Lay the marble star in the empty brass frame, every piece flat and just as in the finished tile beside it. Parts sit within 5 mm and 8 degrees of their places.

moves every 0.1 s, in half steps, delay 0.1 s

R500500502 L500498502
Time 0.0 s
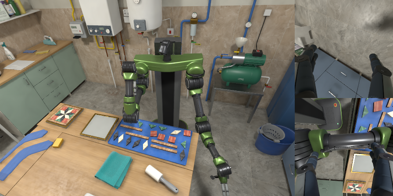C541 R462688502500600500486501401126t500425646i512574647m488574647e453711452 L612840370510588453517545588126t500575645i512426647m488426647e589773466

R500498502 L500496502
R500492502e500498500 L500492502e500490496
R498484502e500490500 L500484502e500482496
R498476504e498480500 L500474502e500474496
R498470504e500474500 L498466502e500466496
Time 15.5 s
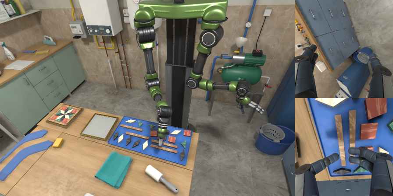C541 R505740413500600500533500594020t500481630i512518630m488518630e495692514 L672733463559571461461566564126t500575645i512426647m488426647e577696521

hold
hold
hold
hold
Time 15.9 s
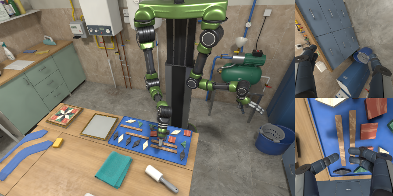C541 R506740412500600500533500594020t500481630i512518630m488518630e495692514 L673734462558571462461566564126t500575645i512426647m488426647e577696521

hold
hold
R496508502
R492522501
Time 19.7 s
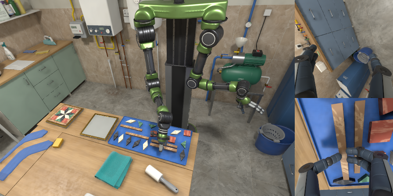C541 R504750411500600500535500594009t500487629i512513631m488513631e495691513 L673733462559571462461566564126t500575645i512426647m488426647e577696521

R416468538500524500500
R387474552500532500500t500507496i500494497m500494497
R366484561500540500500t500508496
R354492568500544502500
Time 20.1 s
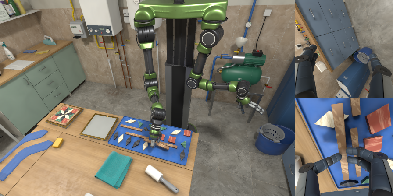C541 R491746417500600500547500588009t500487629i512513631m488513631e492693517 L672733462559571462461566564126t500575645i512426647m488426647e577696521

R350496568500544502500
R348498568500544502500
R348498568500544500500
R348498570500546500500
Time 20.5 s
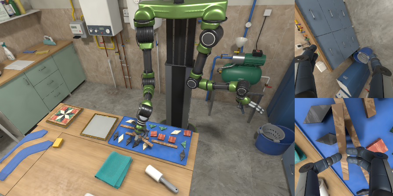C541 R464746429500600500570500571009t500487629i512513631m488513631e486696527 L672733462559571461461566564126t500575645i512426647m488426647e577696521

R348498570500546500500
R348498570500546502500
R348498570502544502500
R348498568502544502500
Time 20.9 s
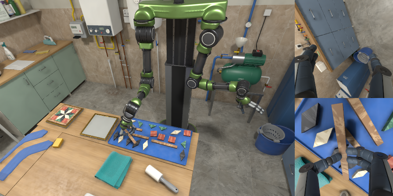C541 R439746440501600499586500551009t500487629i512513631m488513631e483696530 L672733462559571461461566564126t500575645i512426647m488426647e577696521

R348498568500544502500t500508495
R348498568500546502500
R348498570500546502500
R348498570500544502500
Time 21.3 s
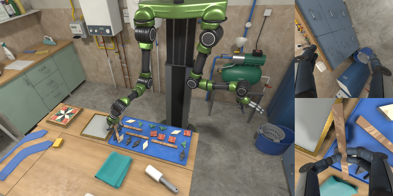C541 R414746451501600500596500527009t500487629i512513631m488513631e477695529 L672733462559571461461566564126t500575645i512426647m488426647e577696521

R348498568500544502500
R348498568500544502500
R348498568502546502500
R348496570500546502500
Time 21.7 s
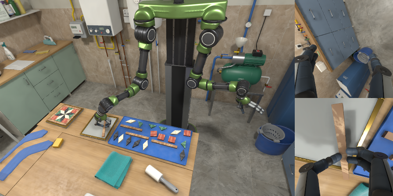C541 R389746462500600500600500502009t500487629i512513631m488513631e466693524 L672733462559571461461566564126t500575645i512426647m488426647e577696521

R350496568500544500500
R362500563500540500500
R379502556500536502500
R409502544500528502500
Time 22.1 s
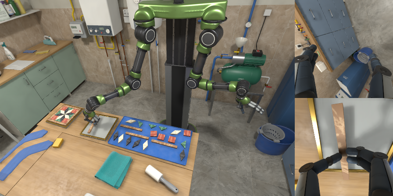C541 R368747471501600500598499481009t500487629i512513631m488513631e455688521 L672733462559571461461566564126t500575645i512426647m488426647e577696521

R436502530500520502500
R463504518
R485508509
R496508504
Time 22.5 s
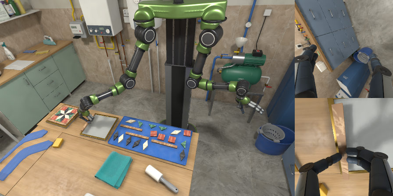C541 R356748476500600500595500470009t500487629i512513631m488513631e445683518 L672733462559571461461566564126t500575645i512426647m488426647e577696521

hold
R502500500
hold
Rt500509494
hold
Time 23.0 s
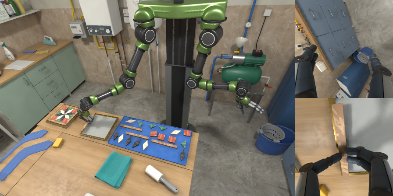C541 R356749476500600500595500470009t500487629i512513631m488513631e445682518 L672733462559571461461566564126t500575645i512426647m488426647e577696521

hold
hold
R504496502
hold
hold
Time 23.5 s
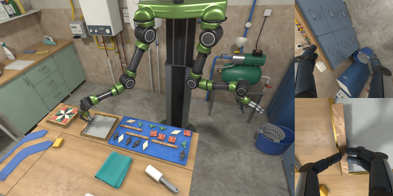C541 R356749476500600500595500470009t500487629i512513631m488513631e445682518 L672733462559571461461566564126t500575645i512426647m488426647e577696521

hold
R508498497
R512500495500502500500
R512500495
R508502497
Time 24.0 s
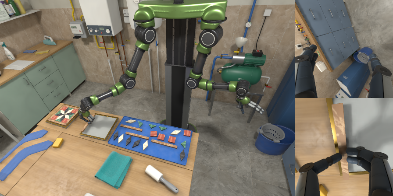C541 R358749476500600500595500470009t500487629i512513631m488513631e446683518 L672733462559571461461566564126t500575645i512426647m488426647e577696521

R504506500
R502510502
R502516502
R500518502
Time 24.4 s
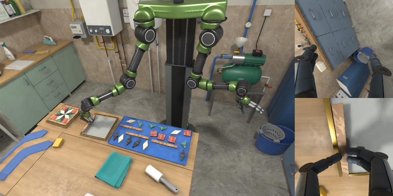C541 R358750475500600500595500469009t500487629i512513631m488513631e446683518 L672733462559571461461566564126t500575645i512426647m488426647e577696521

R498514500
R496506498
hold
hold
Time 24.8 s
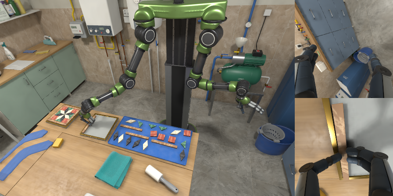C541 R357753475500600500595500469009t500487629i512513631m488513631e445682518 L672733462559571461461566564126t500575645i512426647m488426647e577696521

hold
hold
Rt500505497i500497499m500497499
R502492502t500499500i500499500m500499500
R502486502t500498500i500502500m500502500
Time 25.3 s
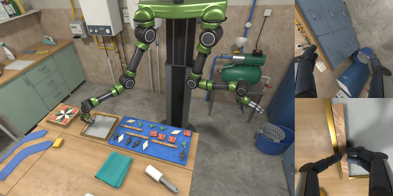C541 R357753475500600500595500469009t500487629i512513631m488513631e445682517 L672733462559571461461566564126t500575645i512426647m488426647e577696521

R504478502t500497500i500503500m500503500
R516476497500494500500t500495500i500505500m500505500
R532474492500488500500
R559474482500476500500t500497500
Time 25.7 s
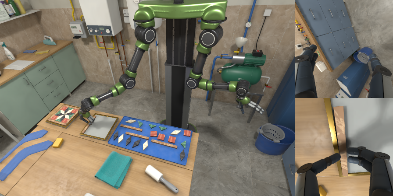C541 R358750475500600500596500471016t500483629i512516631m488516631e445683518 L672733462559571461461566564126t500575645i512426647m488426647e577696521

R584472474500466500500
R612476464500454500500
R632484459500444500500
R645492456500438500500
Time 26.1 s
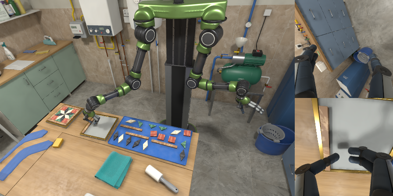C541 R375746469500600500600500494019t500481629i512518631m488518631e459690523 L672733462559571462461566564126t500575645i512426647m488426647e577696521

R651496454500436500500
R651498454500438500500
R651500452500438500500
R651500452500438498500
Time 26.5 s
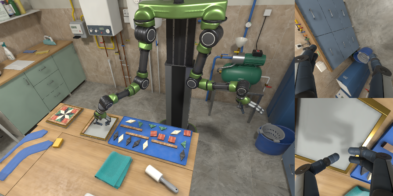C541 R399745461499600500595501530019t500481629i512518631m488518631e474695531 L672733462559571462461566564126t500575645i512426647m488426647e577696521

R651500452500436498500
R651498454500436498500
R651500454500436498500
R649502454500436498500
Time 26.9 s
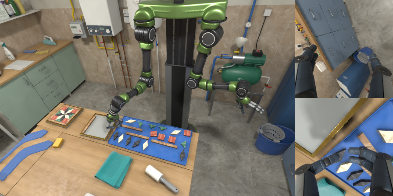C541 R424745453499600501578500562019t500481629i512518631m488518631e483697538 L672733462559571462461566564126t500575645i512426647m488426647e577696521

R647506454500438498500
R633516457498444498500
R616524462498452498500
R588530472498464498500
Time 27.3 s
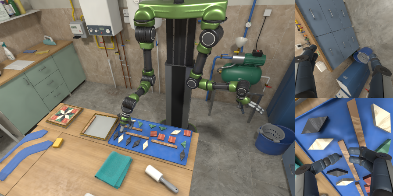C541 R444747447499600500557500582019t500481629i512518631m488518631e486698541 L672733462559571462461566564126t500575645i512426647m488426647e577696521

R561528482500474498500
R535526490500484498500
R516522497
R504514500
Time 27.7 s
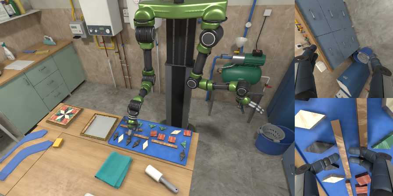C541 R455752443500600501544500590019t500481629i512518631m488518631e487698542 L672733462559571462461566564126t500575645i512426647m488426647e577696521

hold
R500502502
hold
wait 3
R498500502
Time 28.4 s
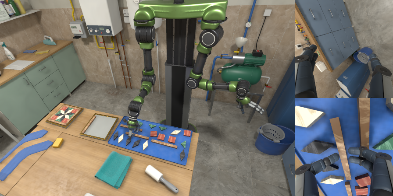C541 R455753443500600500543500590019t500481629i512518631m488518631e487698542 L672733462559571462461566564126t500575645i512426647m488426647e577696521

hold
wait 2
R516500495
R527502490
R527510490
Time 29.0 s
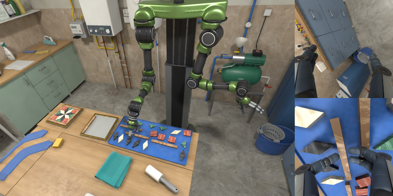C541 R455754443500600500543500590019t500481629i512518631m488518631e487698541 L672733462559571461461566564126t500575645i512426647m488426647e577696521

R518514495
R506514500
hold
hold
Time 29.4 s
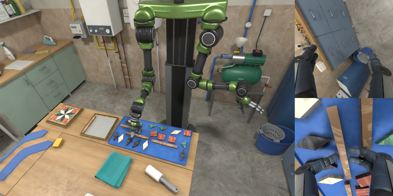C541 R458756442500600500543500590019t500481629i512518631m488518631e487698541 L672733462559571462461566564126t500575645i512426647m488426647e577696521

hold
hold
Rt500505500i500494499m500494499
hold
Rm500495500
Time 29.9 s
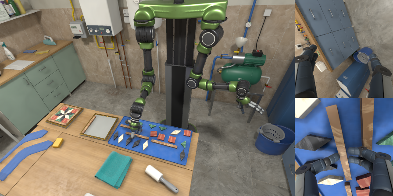C541 R458756442500600500543500590015t500483629i512515631m488515631e487698541 L672733462559571462461566564126t500575645i512426647m488426647e577696521

Rt500499500i500495500m500500501
Ri500495500
Rt500501499i500499500m500498499
Rt500505498i500499499m500497498
hold
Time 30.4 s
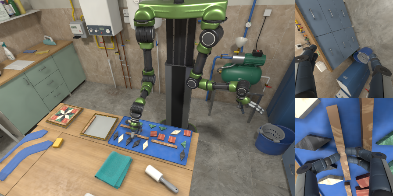C541 R458756442500600500543500590010t500485629i512511631m488513631e487698541 L672733462559571461461566564126t500575645i512426647m488426647e577696521

R500496502
R500492502i500498498m500496498
R500482502t500504498i500497498
R500470502t500505498i500496498m500496498
R496464504498504500500m500496498
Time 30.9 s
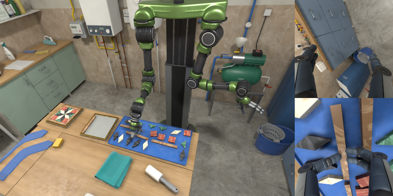C541 R458754442500600500543500590009t500486629i512512630m488512630e487698541 L672733462559571462461566564126t500575645i512426647m488426647e577696521

R485466509500512500500t500506497i500495497
R467470516500526500500t500507496i500494497m500495498
R445470524500542500500
R426472533500558500500
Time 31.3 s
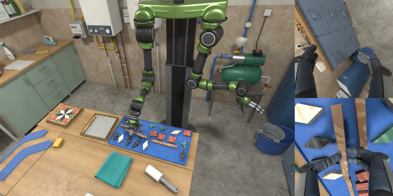C541 R456750443500600500548500587009t500486629i512512631m488512630e487698541 L672733462559571461461566564126t500575645i512426647m488426647e577696521

R409476542500570500500t500508495m500494497
R397484547500578500500
R393492549500584500500
R391496551500586502500
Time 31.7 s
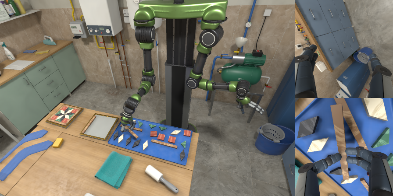C541 R443746448501600500576500565009t500486629i512512631m488512631e486698540 L672733462559571461461566564126t500575645i512426647m488426647e577696521

R389498551500586502500
R389498551500586502500
R389500551502586500500
R395502547502582500500
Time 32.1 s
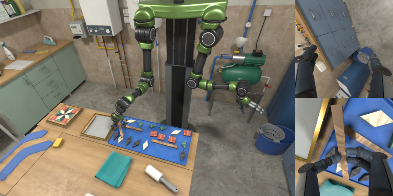C541 R422746457500600499599500515009t500486629i512512631m488512631e481697534 L672733462559571461461566564126t500575645i512426647m488426647e577696521

R405504542502574502500
R422504535500562502500
R442504528500546502500
R461504519500530500500
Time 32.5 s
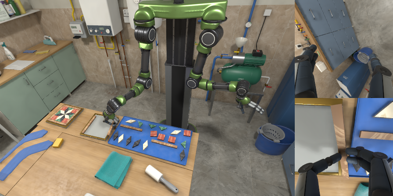C541 R408747463500600500598500478009t500486629i512512631m488512631e476695529 L672733462559571461461566564126t500575645i512426647m488426647e577696521

R481508511
R492508507
R500506504
hold
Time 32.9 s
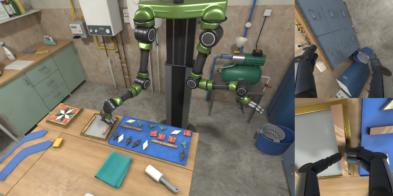C541 R404748465500600500594499465009t500486629i512512631m488512631e473695527 L672733462559571461461566564126t500575645i512426647m488426647e577696521

R502500502500500502500
hold
hold
R502500500498496500500
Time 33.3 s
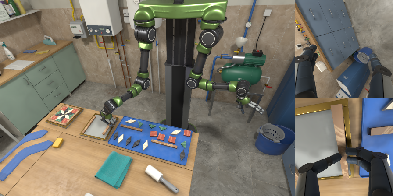C541 R404748466500600500594500465009t500486629i512512631m488512631e473695528 L672733462559571461461566564126t500575645i512426647m488426647e577696521

R502502500498492500500
R502504502498492500500
R502506502
R502510502
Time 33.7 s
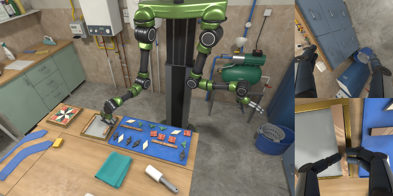C541 R404749465500600499595500468009t500486629i512512631m488512631e474695528 L672733462559571461461566564126t500575645i512426647m488426647e577696521

R500514502
R500518502
R500518502
R504514502
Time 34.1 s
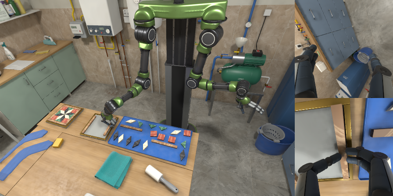C541 R404751465500600499595500469009t500486629i512512631m488512631e474695528 L672733462559571461461566564126t500575645i512426647m488426647e577696521

R506508504
hold
hold
hold
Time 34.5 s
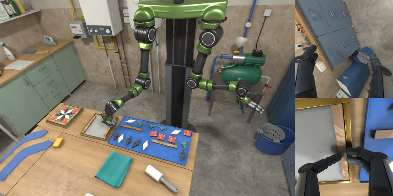C541 R404753466499600499595500469009t500486629i512512631m488512631e474695529 L672733462559571461461566564126t500575645i512426647m488426647e577696521

hold
R500496502t500504498i500497499m500497499
R500494502t500500501i500499500m500499500
R500486502t500498500i500502500m500502500
R504480500500498500500t500497500i500503500m500503500
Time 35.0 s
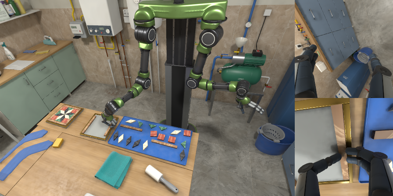C541 R404753466500600499595500469009t500486629i512512631m488512631e474695529 L672733462559571461461566564126t500575645i512426647m488426647e577696521

R516476495500494500500t500495500i500506500m500506500
R531474488500486500500
R557472476500476500500
R584470466500464500500
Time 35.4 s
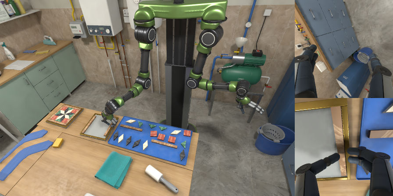C541 R406750465500600499596500472018t500482629i512516631m488517631e475695529 L672733462559571461461566564126t500575645i512426647m488426647e577696521

R613476452500450500500
R635484443500440500500
R648494436500436500500
R652498434500434500500
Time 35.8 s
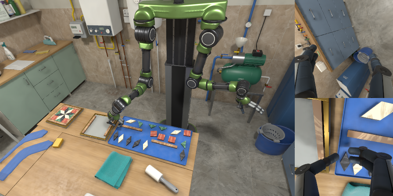C541 R425746456499600499600501501020t500481629i512518631m488518631e483697534 L672733462559571462461566564126t500575645i512426647m488426647e577696521

R652498434500432498500
R654498434500432498500
R654500434500432498500
R654500434500432500500
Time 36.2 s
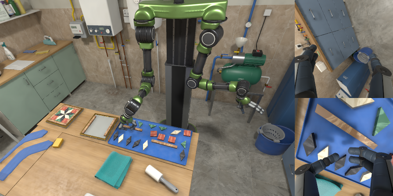C541 R447746447500600500594501534020t500481629i512518631m488518631e485697536 L672733462559571462461566564126t500575645i512426647m488426647e577696521

R654500434500432498500
R654498434500432498500
R654500434500432498500
R652504434500434498500
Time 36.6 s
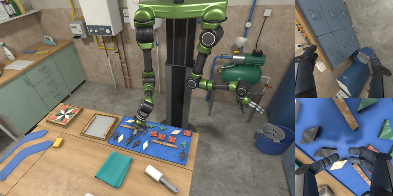C541 R472746436499600500575500567020t500481629i512518631m488518631e488697533 L672733462559571462461566564126t500575645i512426647m488426647e577696521

R638514439498440498500
R619524448498448498500
R590530462498460498500
R562528474500472498500
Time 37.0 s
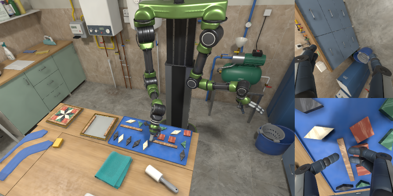C541 R495748425499600500547500588020t500481629i512518631m488518631e491696526 L672733462559571462461566564126t500575645i512426647m488426647e577696521

R535526486500484498500
R516520493
R504514500
R500506502
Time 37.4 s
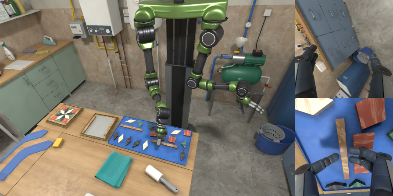C541 R504753422500600500535500594020t500481629i512518631m488518631e493695523 L672733462559571462461566564126t500575645i512426647m488426647e577696521

hold
hold
hold
R516502495
R529504490
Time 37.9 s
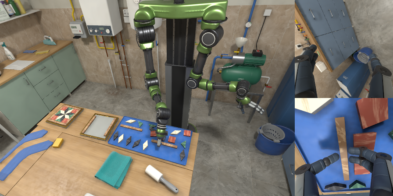C541 R504753422500600500535500594020t500481629i512518631m488518631e493695522 L672733462559571462461566564126t500575645i512426647m488426647e577696521

R529510490
R518514495
R506514500
hold
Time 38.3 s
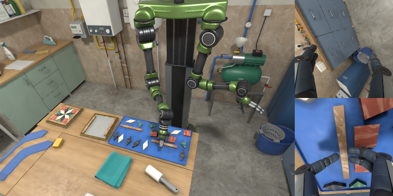C541 R508755420500600500535500593020t500481629i512518631m488518631e494694520 L672733462559571462461566564126t500575645i512426647m488426647e577696521

hold
hold
Rt500504500i500496500m500496500
Rt500505500i500495500m500495500
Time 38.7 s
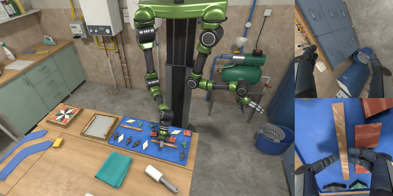C541 R508756420500600500535500593020t500481629i512517630m488518631e494694520 L672733462559571461461566564126t500575645i512426647m488426647e577696521

Rt500505500m500495500
Rt500505500i500495500m500495500
Rt500501499i500499499m500499499
Rt500503498i500498499m500497498
R498500502i500498498
